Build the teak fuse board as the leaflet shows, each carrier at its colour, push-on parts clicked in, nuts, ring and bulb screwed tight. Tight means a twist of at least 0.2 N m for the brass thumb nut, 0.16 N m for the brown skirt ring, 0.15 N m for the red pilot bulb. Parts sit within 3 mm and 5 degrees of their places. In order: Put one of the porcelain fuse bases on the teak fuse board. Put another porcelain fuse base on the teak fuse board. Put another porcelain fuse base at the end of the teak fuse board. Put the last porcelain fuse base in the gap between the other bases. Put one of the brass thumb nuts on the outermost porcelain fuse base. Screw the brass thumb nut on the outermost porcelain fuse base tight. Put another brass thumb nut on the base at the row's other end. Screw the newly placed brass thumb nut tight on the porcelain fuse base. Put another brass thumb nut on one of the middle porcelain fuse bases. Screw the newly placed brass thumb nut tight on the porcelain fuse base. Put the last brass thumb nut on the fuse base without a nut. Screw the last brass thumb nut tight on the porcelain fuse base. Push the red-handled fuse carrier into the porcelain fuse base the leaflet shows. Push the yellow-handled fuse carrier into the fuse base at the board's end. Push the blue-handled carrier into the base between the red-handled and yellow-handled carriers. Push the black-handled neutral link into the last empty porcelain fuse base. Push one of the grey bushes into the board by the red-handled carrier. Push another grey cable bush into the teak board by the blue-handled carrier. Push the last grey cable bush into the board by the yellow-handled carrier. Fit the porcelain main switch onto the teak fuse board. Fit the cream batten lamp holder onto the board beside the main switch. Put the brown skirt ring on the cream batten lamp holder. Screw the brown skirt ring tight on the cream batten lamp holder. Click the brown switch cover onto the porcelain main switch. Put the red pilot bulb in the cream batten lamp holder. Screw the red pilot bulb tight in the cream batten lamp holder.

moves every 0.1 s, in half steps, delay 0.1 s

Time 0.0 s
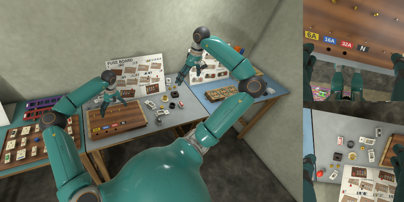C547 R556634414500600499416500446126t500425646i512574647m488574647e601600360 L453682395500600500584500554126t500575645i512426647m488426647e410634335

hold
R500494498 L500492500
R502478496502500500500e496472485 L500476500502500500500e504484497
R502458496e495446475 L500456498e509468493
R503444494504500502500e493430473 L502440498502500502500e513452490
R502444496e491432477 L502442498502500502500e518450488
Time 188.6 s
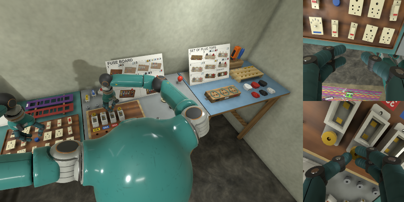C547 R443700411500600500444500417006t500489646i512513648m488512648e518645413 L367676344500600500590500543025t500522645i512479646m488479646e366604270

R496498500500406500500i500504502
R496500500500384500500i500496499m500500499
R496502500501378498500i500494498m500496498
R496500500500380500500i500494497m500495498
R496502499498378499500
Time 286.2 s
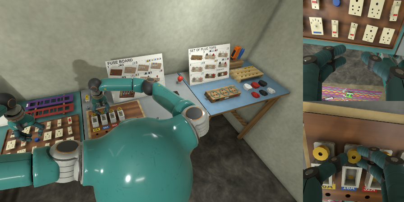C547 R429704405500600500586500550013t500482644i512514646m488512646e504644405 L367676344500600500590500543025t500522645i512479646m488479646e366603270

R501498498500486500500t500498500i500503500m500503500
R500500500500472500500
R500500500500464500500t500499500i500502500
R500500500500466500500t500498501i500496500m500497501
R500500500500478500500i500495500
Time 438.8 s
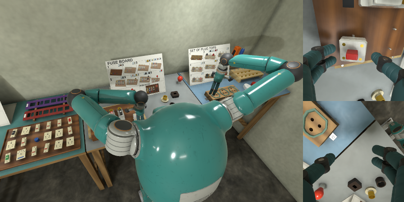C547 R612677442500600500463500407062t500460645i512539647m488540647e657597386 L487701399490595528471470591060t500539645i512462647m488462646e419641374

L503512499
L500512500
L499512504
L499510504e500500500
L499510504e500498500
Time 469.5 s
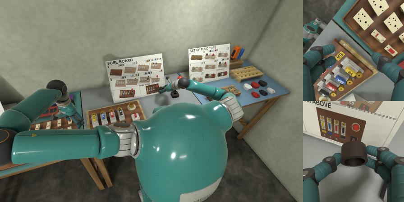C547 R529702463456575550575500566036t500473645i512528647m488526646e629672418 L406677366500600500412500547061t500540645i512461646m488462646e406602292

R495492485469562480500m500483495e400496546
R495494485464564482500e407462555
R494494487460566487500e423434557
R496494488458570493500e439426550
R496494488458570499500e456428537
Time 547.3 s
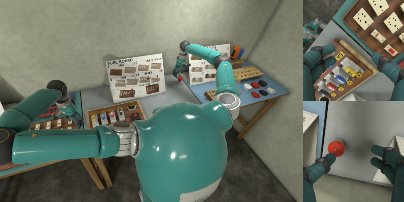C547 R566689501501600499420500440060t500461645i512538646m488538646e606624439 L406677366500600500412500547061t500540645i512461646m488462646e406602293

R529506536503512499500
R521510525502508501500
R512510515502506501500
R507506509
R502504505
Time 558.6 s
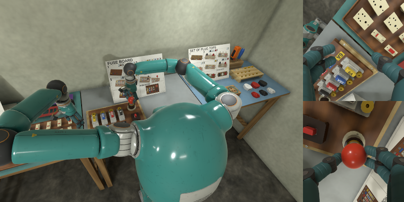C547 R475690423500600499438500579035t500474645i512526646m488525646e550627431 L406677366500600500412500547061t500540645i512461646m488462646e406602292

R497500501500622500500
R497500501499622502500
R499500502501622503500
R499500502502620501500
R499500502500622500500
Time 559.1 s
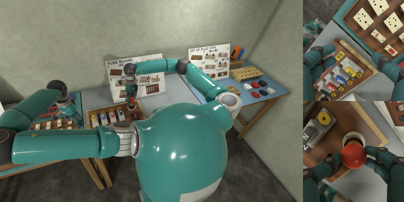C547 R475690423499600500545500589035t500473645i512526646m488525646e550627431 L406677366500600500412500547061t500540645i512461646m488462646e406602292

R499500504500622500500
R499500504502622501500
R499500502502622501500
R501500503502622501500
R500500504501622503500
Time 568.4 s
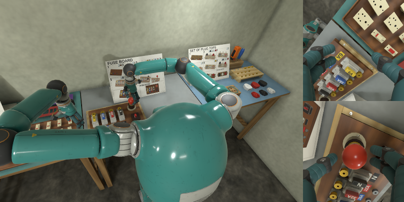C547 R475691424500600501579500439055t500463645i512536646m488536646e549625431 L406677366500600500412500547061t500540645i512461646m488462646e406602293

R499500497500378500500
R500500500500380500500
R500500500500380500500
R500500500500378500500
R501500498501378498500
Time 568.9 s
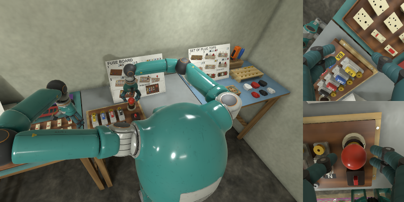C547 R475691423499600500589501545055t500463645i512536646m488536646e549626431 L406677366500600500412500547061t500540645i512461646m488462646e406602293

R503500499501380498500
R500500500500378500500
R502500501498378499500
R502500501499378497500
R500500500501378498500
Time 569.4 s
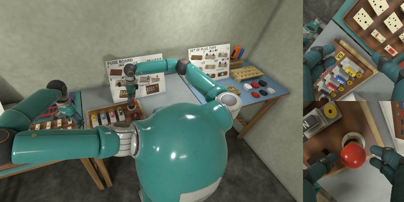C547 R475691423500600499498501600055t500463645i512536646m488536646e550627431 L406677366500600500412500547061t500540645i512461646m488462646e406602292

R500500500500380500500
R502500501500380500500
R502500501500378500500
R500500500501386498500t500504500i500496500m500496500
R500502500501430498500i500495500m500495500
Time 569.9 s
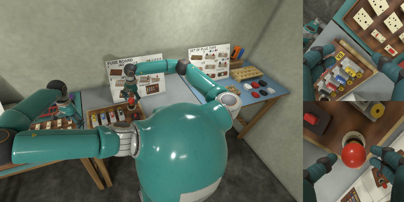C547 R475691423500600500409500542055t500463645i512536646m488536646e550628431 L406677366500600500412500547061t500540645i512461646m488462646e406602293

R500502500500474500500t500505500
Rt500504500i500495500m500495500
Rt500504500i500495500m500495500
Rt500504500i500495500m500495500
Rt500504500i500495500m500495500
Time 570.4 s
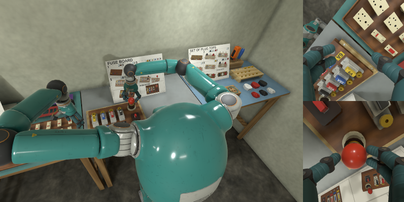C547 R475691423500600500403500522041t500470645i512529647m488528646e550628431 L406677366500600500412500547061t500540645i512461646m488462646e406602293

Rt500504500i500501500m500495500
R500500500500508500500t500499500i500501500m500495500
R500500500500548500500t500505499i500495499m500497499
R500502500500594500500t500510497i500490498m500493498
R499502497500616500500t500508498i500493498m500496498
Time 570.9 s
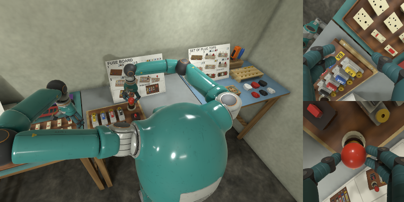C547 R475691424500600500416500555037t500472645i512527646m488526646e550628431 L406677366500600500412500547061t500540645i512461646m488462646e406602293

R499500497499620502500t500509498m500494499
R498500499499622502500t500510497i500493498m500493498
R498502499499622502500t500512497i500491498m500492498
R498500499500622500500t500514496i500490498m500490497
R497500501502622501500t500515495i500489497m500489497
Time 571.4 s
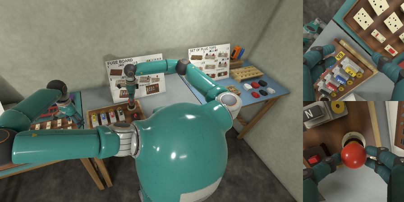C547 R475692423500600499501501600036t500473645i512527646m488525646e550628431 L406677366500600500412500547061t500540645i512461646m488462646e406602293

R497502501502622501500t500516495i500488497
R497500503501622503500
R499500504499620502500
R499500504500620500500
R499500504500622500500
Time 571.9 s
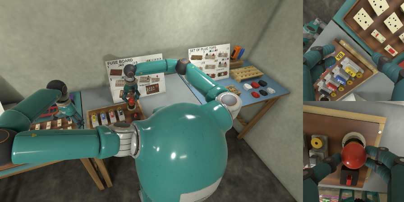C547 R475692423499600500590501543036t500473645i512527646m488525646e550627431 L406677366500600500412500547061t500540645i512461646m488462646e406602292

R499500504502622501500
R500500504502620501500
R500502504502620501500
R502502505500622500500
R502500505500622500500e502506501
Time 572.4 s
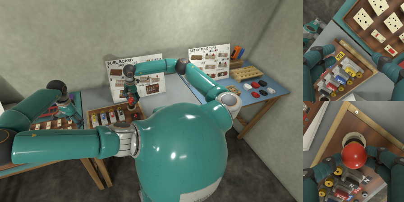C547 R475692423500600500578500437035t500473645i512527646m488525646e549626431 L406677366500600500412500547061t500540645i512461646m488462646e406602292

R503502503502622501500
R503502503502622501500
R503500503500622500500
R503502503500620500500
R504502501502622501500
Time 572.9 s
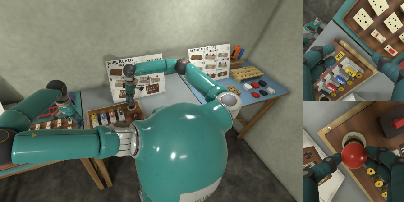C547 R475692424501600500478500403035t500473645i512527646m488525646e549626431 L406677366500600500412500547061t500540645i512461646m488462646e406602293

R504500501502616501500
R502500501500572500500
R502500501500528500500
Rt500512497i500490498m500490498
Rt500510497i500492498m500492498
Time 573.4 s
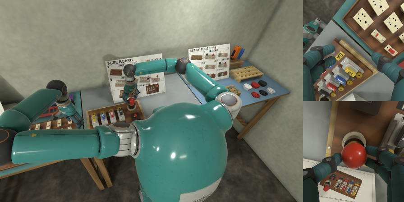C547 R475692424500600500422500437035t500473645i512527646m488525646e549626431 L406677366500600500412500547061t500540645i512461646m488462646e406602293

Rt500508498i500493499m500493499
Rt500503499i500497499m500498499
R502498501500492500500t500499500i500501500m500501500
R500498500500450500500t500498500i500502500m500502500
R500500500501408498500t500497500i500503500m500503500
R500500500501386498500t500496500i500503500m500504500
R500500500499382497500t500493500i500506500m500509500
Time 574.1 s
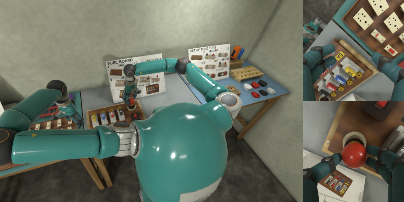C547 R475692424501600500458501409042t500471645i512530647m488529647e549626431 L406677366500600500412500547061t500540645i512461646m488462646e406602293

R498500499498382499500t500493500
R498500499500382500500m500505500
R498500499500382500500i500502500
R498500499500382500500
R498500499500382500500
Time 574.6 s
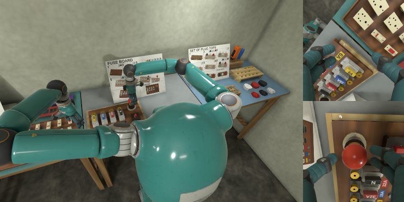C547 R475692424500600500561500421055t500463645i512535647m488536647e549627431 L406677366500600500412500547061t500540645i512461646m488462646e406602292

R500500500500382500500
R501500498501382498500
R501500498501382498500
R499500497500382500500
R500500500500382500500
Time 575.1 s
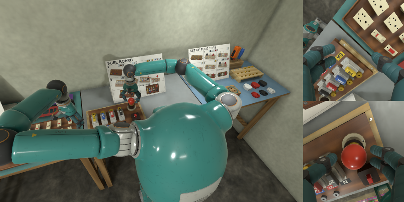C547 R475692424500600501600500507055t500463645i512536647m488536647e549627431 L406677366500600500412500547061t500540645i512461646m488462646e406602293

R500500500500384500500
R501500498499382497500
R503502499499380497500
R502500501500382500500
R502500501500382500500
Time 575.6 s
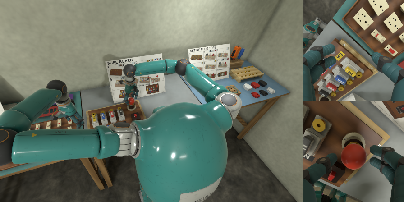C547 R475692423500600500540500592055t500463645i512536647m488536647e549628431 L406677366500600500412500547061t500540645i512461646m488462646e406602292

R500500500500382500500
R500500500500382500500
R500500500501382498500
R502500501501382498500
R500500500499388497500t500504500i500496500m500496500
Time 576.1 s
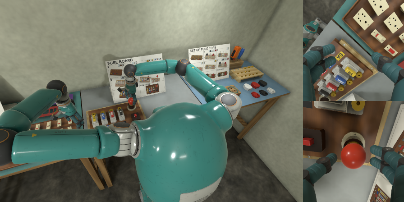C547 R475692423500600500438500578055t500463645i512536647m488536647e550628431 L406677366500600500412500547061t500540645i512461646m488462646e406602293

R500500500498430499500i500495500m500495500
R500502500500474500500t500504500i500495500m500495500
Rt500504500i500495500m500495500
Rt500504500i500495500m500495500
Rt500504500i500495500m500495500
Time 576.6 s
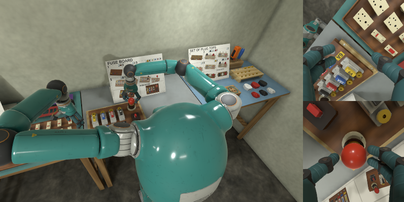C547 R475692423500600500406500535046t500467645i512531647m488531647e550629431 L406677366500600500412500547061t500540645i512461646m488462646e406602293

Rt500504500i500495500m500495500
Rt500504500i500499500m500495500
R500500500500508500500t500499500i500501500m500499500
R500500500500548500500t500505499i500495499m500496499
R500500500500592500500t500511497i500490497m500492497
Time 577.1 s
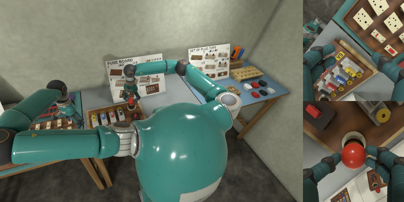C547 R475692423500600500409500541040t500470645i512528647m488527647e550629431 L406677366500600500412500547061t500540645i512461646m488462646e406602292

R498500499499612502500t500509498i500492498m500493498
R498500499501616503500t500510497i500492498m500492498
R498500499502618501500t500512497i500492498m500491498
R498500499500618500500t500514497i500491498m500490498
R498500499499616502500t500515496i500489497m500489497
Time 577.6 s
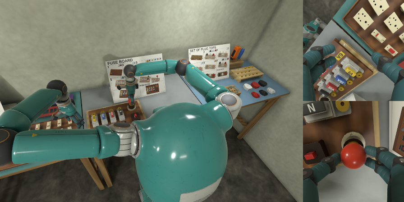C547 R475692423500600500489500599037t500472645i512526646m488526646e550628431 L406677366500600500412500547061t500540645i512461646m488462646e406602293

R497500501501616503500t500516495m500488496
R497500501502618501500t500515495i500488497
R497500501500618500500m500488497
R499500504499616502500
R499500504501610503500
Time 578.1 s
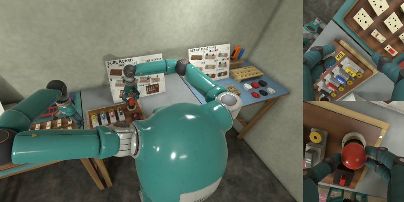C547 R475693423500600500582500557036t500473645i512526646m488526646e549628431 L406677366500600500412500547061t500540645i512461646m488462646e406602292

R499500504502570501500
hold
hold
R499500502500500500500
hold
R499500502500502500500
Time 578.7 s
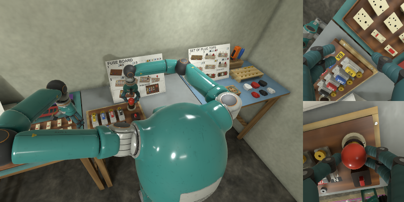C547 R475693423500600500598500519036t500473645i512526646m488526646e549627431 L406677366500600500412500547061t500540645i512461646m488462646e406602292

R499500504500514500500
R500500504500528500500
R501500503502536501500
R501500503502538501500
R500500504500538500500
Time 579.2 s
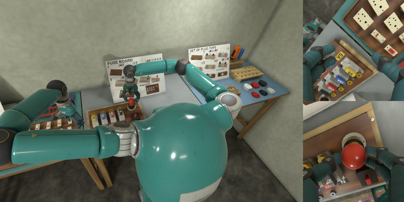C547 R475693423500600501600500494036t500473645i512526646m488526646e549627431 L406677366500600500412500547061t500540645i512461646m488462646e406602292

R500500504500538500500
R499500502500538500500
R499500502500538500500
R499500502500538500500
R499500502502536501500t500514496i500489497m500486496
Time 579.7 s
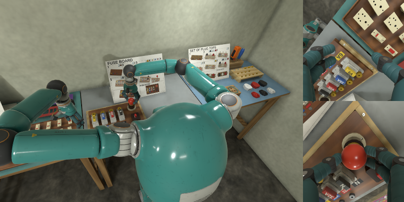C547 R475693424500600500592500461035t500473645i512525646m488526647e549627431 L406677366500600500412500547061t500540645i512461646m488462646e406602293

R500500500502528501500
R500500500500520500500
R500500500500514500500
R500500500500498500500
hold
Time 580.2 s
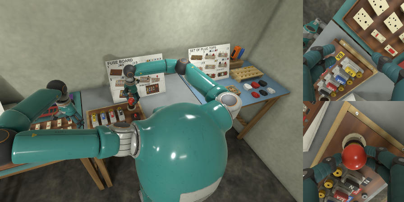C547 R475693424500600501585500447035t500473645i512525646m488526646e549627431 L406677366500600500412500547061t500540645i512461646m488462646e406602293

hold
hold
hold
R500500500500506500500
R500500500500512500500
R500500500500514500500
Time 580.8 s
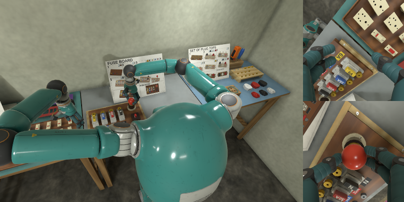C547 R475693424500600501585500447035t500473645i512525646m488526646e549627431 L406677366500600500412500547061t500540645i512461646m488462646e406602293

R500500500500514500500
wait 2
Rt500510497i500492498m500490497
R497498501t500504499i500497499m500496499
Rt500499500i500501500m500501500
R498494499t500498500i500502500m500502500
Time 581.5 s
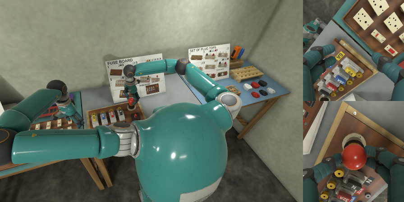C547 R475692424500600501581500442036t500473645i512526646m488527647e549627431 L406677366500600500412500547061t500540645i512461646m488462646e406602293

R500482500t500496500i500503500m500503500
R502466501t500499500i500499500m500499500
R511444498t500495500i500506500m500505500
R527428497t500487501i500514500m500513500
R557426496t500487501i500515500m500514500
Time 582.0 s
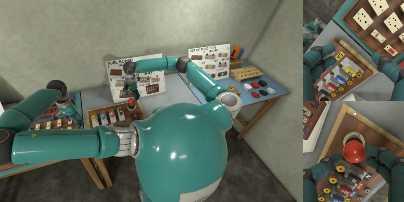C547 R476685424500600501581500441041t500470645i512528646m488529647e550623431 L406677366500600500412500547061t500540645i512461646m488462646e406602292

R586434493
R603442493t500496500
R605450492498500499500t500498500
R603456492
R598462494
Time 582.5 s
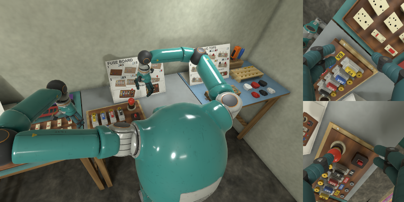C547 R497668422499600501581501441068t500457646i512542646m488543647e571613438 L406677366500600500412500547061t500540645i512461646m488462646e406602292

R583472495
R564486494496500499500
R541498498
R523504500
R509504499
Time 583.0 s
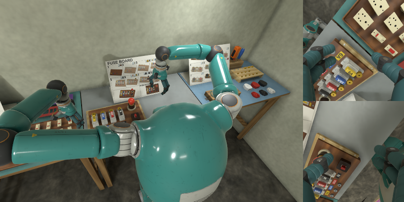C547 R517662421499600500581501441069t500456646i512543646m488543647e590610439 L406677366500600500412500547061t500540645i512461646m488462646e406602292

hold
hold
hold
hold
hold
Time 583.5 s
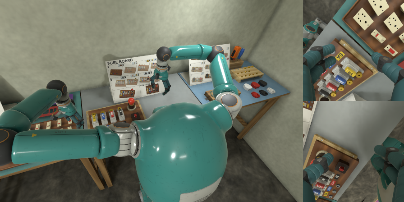C547 R518663421500600500581500441069t500456646i512543646m488543647e591610439 L406677366500600500412500547061t500540645i512461646m488462646e406602292

hold
hold
hold
hold
hold
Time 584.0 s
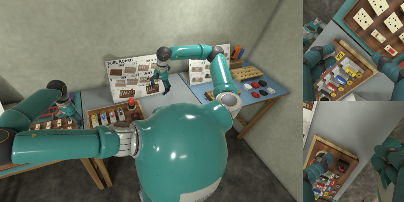C547 R518663421500600500581500441069t500456646i512543646m488543647e591610439 L406677366500600500412500547061t500540645i512461646m488462646e406602293

done
